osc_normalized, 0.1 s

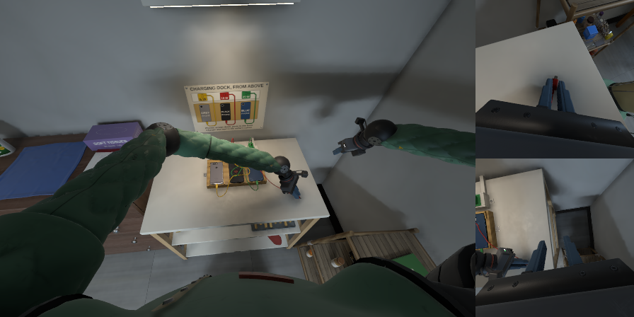R 609 -531 1027, 41 3 -91, 8 -100 0, 34. L 519 -356 819, -34 -48 -81, -81 58 0, 11. Base. Head -6 50. Camera 139 -17 1611, 63 -6 -77, -10 -99 0

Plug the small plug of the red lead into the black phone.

[0.000, 0.000, 0.000, 0.000, 0.000, 0.000, 0.38, 0.000, -0.002, 0.002, 0.001, 0.005, -0.002, 1.00, 0.000, 0.000, 0.000, 0.000, 0.000]
